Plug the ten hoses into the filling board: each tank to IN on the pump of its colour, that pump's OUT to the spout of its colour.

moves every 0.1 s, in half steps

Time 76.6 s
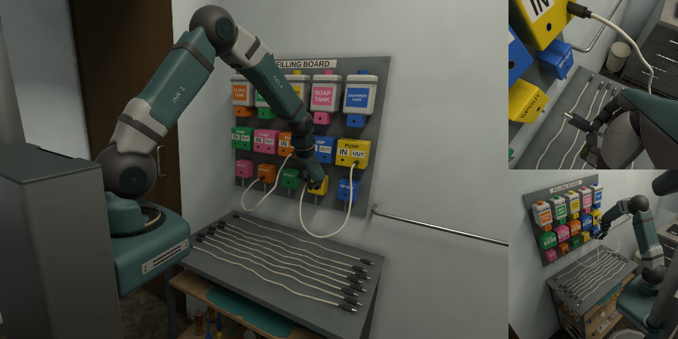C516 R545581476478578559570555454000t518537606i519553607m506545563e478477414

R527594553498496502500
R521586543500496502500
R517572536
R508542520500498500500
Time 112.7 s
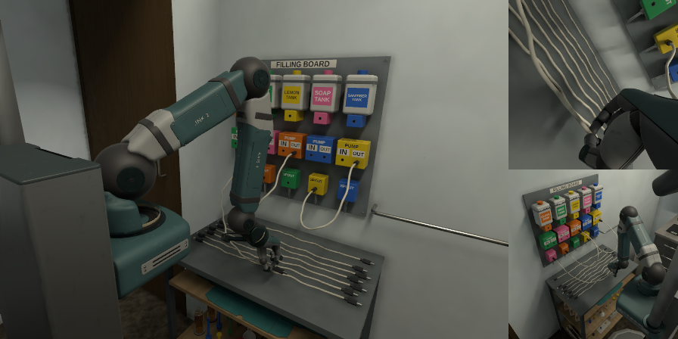C516 R518637437523596484558500581000t518535606i519551608m507544564e496498422

Ri502492495
hold
hold
R500494502498498500500
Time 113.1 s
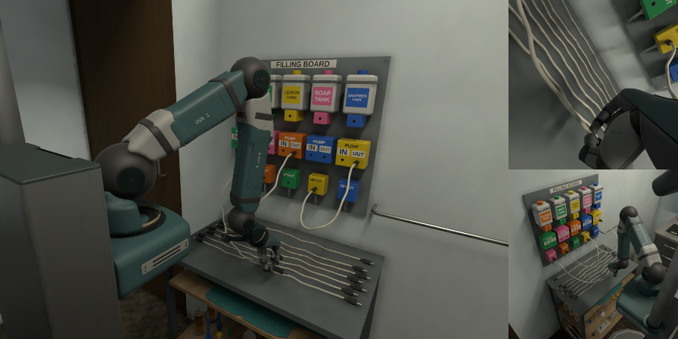C516 R518637437523596484558500581000t518535607i519551608m507545563e496498422

R491464504491488502500
R480432506483478504500
R474412505478474506500
R472408504476472507500
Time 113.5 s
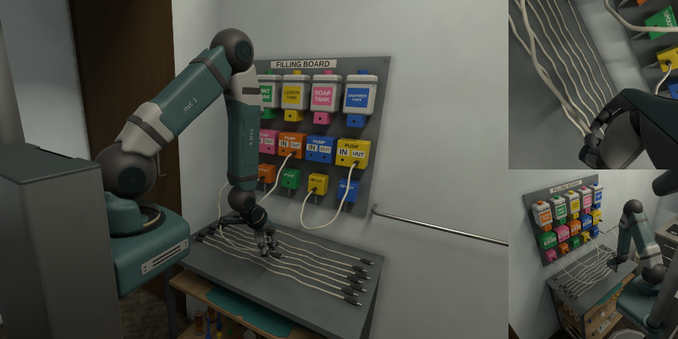C516 R514623437523594476545512589000t518535607i519551608m507545563e486484418

R472406506476470507500t500510495i502490494
R472402506476468505500t501512494i503489493
R468400505479466504500t501514493i503487492
R468398505481466502500t501515491i503486490
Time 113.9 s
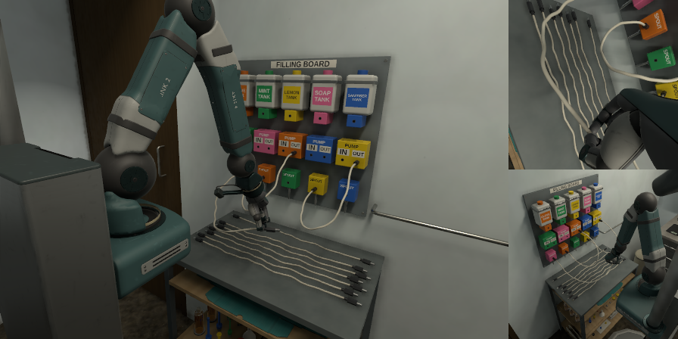C516 R508603438528590467523527594000t518535607i519551608m507545563e466468406

R468398507484464499500t501517490i503485489
R467400509486464499500
R466404513486464497500
R465410519491462494500t501514493i503487491
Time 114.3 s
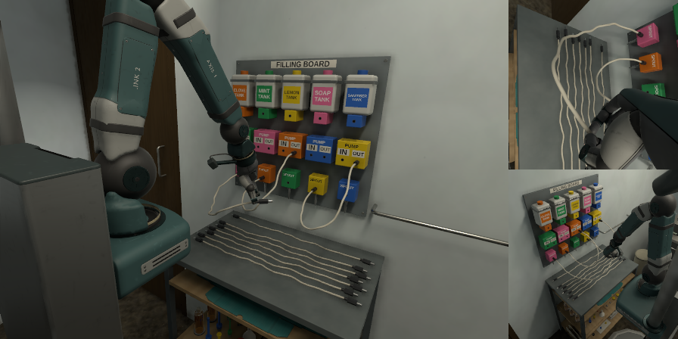C516 R502582440538586467499536593000t518535607i520551608m507545563e446460391

R464416525494462490500t500511494i502490493m500500501
R463422529496464491500t500508496i502492495m500500502
R462426535498464491500t500505498i501495497m500499503
R463430539498462491500m500499504
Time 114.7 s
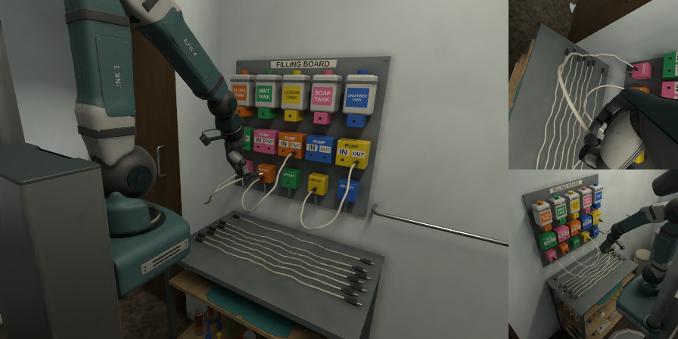C516 R495566447552582477477539589000t518535607i519551608m507544565e434459379

R463430541496462491500t500505498m500499504
R461430541495462493500
R462432543495462493500t500506497i501494496
R465434550495462493500t500507497
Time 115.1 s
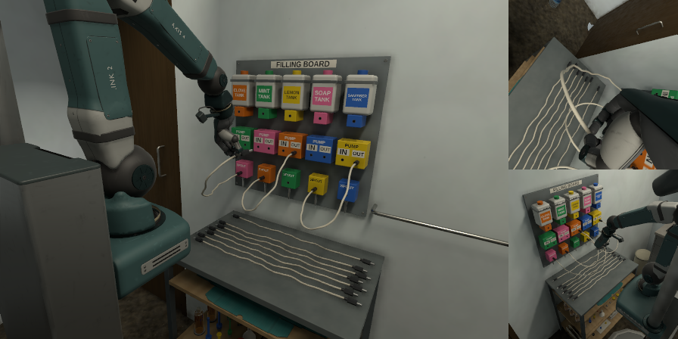C516 R489553454561578489459544580000t518535607i519551608m507543568e430460371

R474444564496464491500t500507496i502493495
R487460579496466491500t500507497i502493496
R506482595496470491500t500505498i501495497
R520504605495476493500m499500501
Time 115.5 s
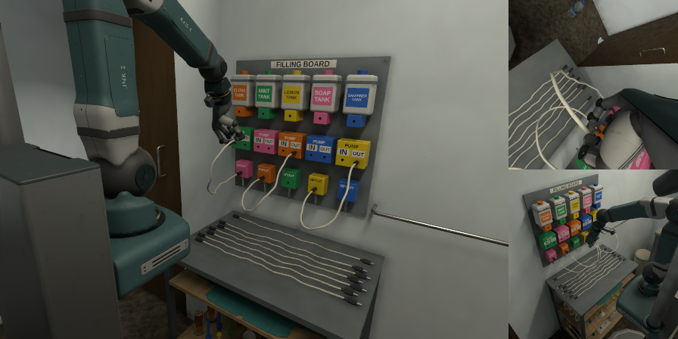C516 R487544473567574503442550565000t519535607i522551609m507543569e435459378

R532520607491482496500
R538528606486484499500
R544536601481488502500i499494496
R547542596478494506500t500506497
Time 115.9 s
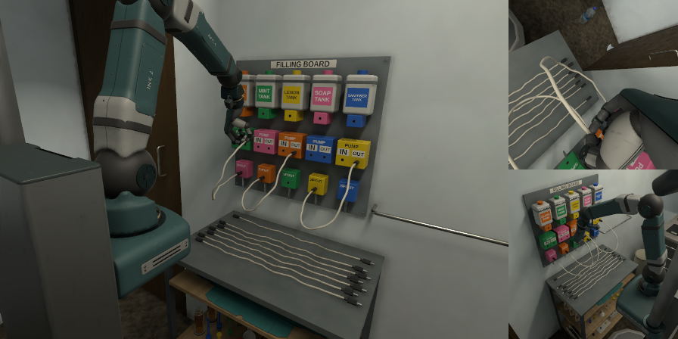C516 R496551494566575501436556552000t518535607i519551609m506543569e446462403

R550550591477498509500t500507497i501493496
R553554585477500509500t500507496i502493495m500500499
R550550572479502510500t500508496i502492495
R541542558484502507500
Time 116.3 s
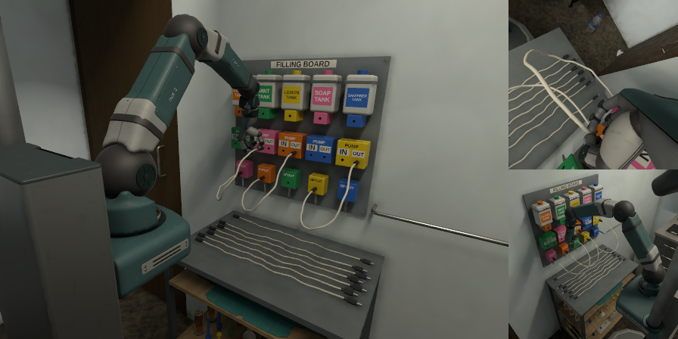C516 R506561510561579488432559543000t518535607i520551608m506543569e458476428

R523524534491502504500t500509495i499491494
Rm500501499
Rt500510495i502490494
Rm500501498
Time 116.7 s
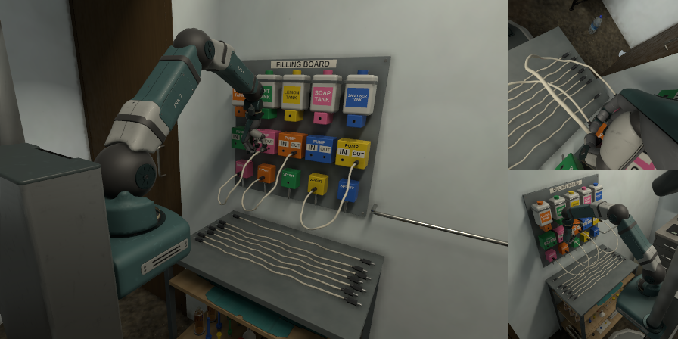C516 R508563513560579485431560542000t518535607i520551608m506544568e461482434

Rt500508496i501492495m500500497
hold
Rm500500497
hold
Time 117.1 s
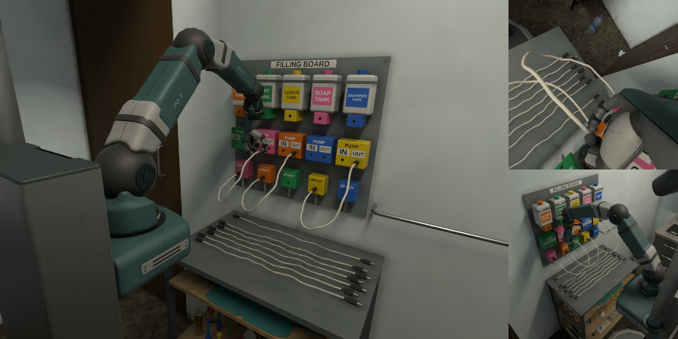C516 R508563513560579485431560542000t519535607i522551609m506544564e461482434

Rm500501498
hold
hold
hold
hold
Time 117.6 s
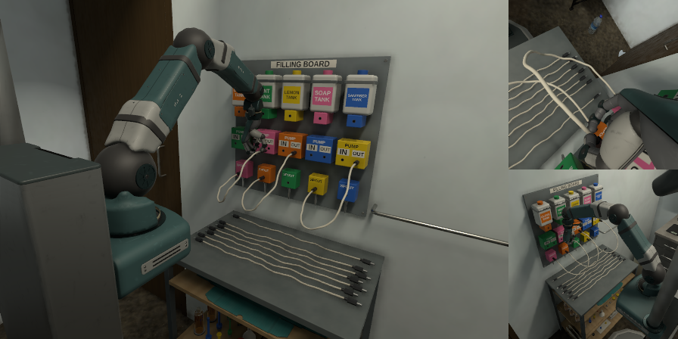C516 R508563513560579486431560542000t519535607i522551609m506545562e461481434

hold
R506496501
R509492504
R509494506
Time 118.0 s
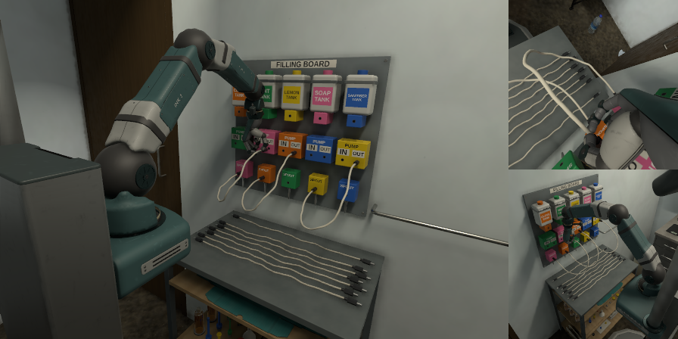C516 R509562514560579486431560542000t519535607i522551609m506545562e462482435

R505498505
R505498505
R505498507
R506500510
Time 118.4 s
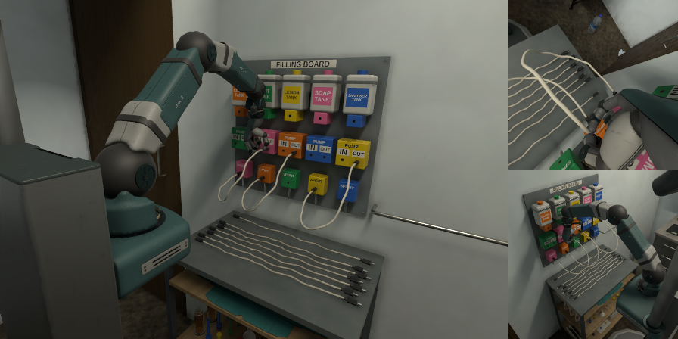C516 R510562515560579485431560542000t519535607i522551609m506545562e463483436

R506500511
R505500507
hold
Rt500510495i499490493
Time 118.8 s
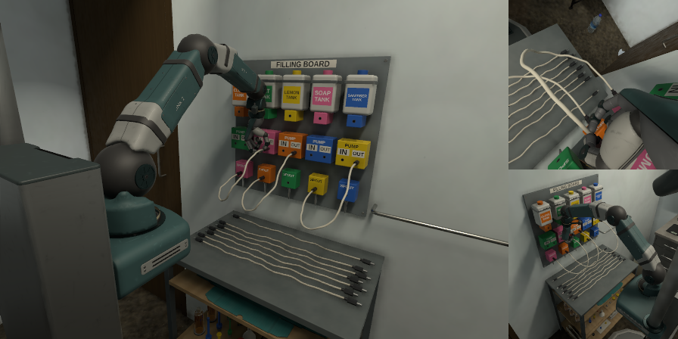C516 R511562516560579485431560542000t519535607i522551609m506545562e463484437

Rt500512494i500489492
Rt500513493i500488491
R502500502t501515492i502486490
Rt501516491i503485489
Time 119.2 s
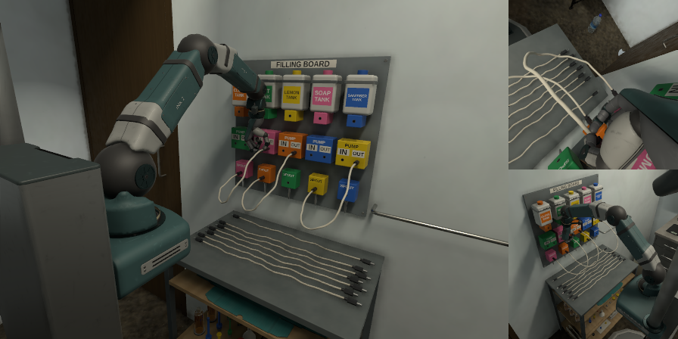C516 R510562516560579485431560542000t518535607i519551608m506545562e463484437

Rt501517490
R502500502
R501504504507496497500
R500506508512492492500
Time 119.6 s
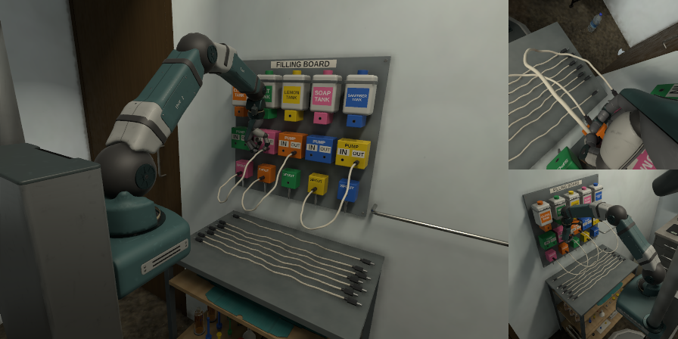C516 R510563516561578488432560542000t518536606i519551608m506545562e463484436

R505504515510492494500
R510502521505496497500
R513504523
R513502523
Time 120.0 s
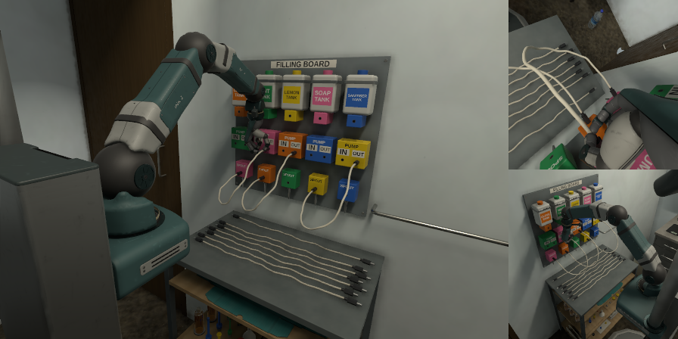C516 R511563518563577492432560542000t519536606i519551608m506545562e463484436

R517500524t501516491
R517504524
R513500523
R513500527
